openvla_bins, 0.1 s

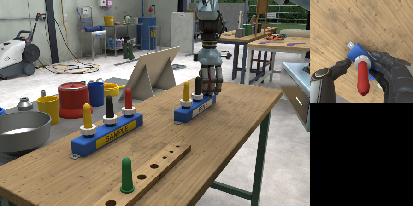R 227 -65 1307, 0 95 31, 15 31 -94, 64, tips 0 -41 175, 30 35 177, 0 46 178, -30 36 178. Base. Camera 425, 0 -95 -31

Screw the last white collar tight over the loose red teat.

128 125 127 128 128 128 141 128 125 128 128 131 128 128 131 128 128 131 128 128 128 128
